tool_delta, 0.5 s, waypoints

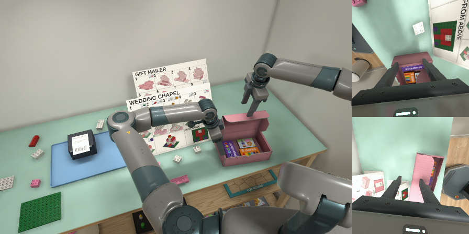R 316 743 819, -4 98 19, 17 19 -97, 62. L 197 906 734, 31 95 6, -17 0 99, 84. Base. Camera 987, -1 70 72, 100 1 0

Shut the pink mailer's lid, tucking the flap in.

R501548538499501500499 L504499507500502500501 B500500500
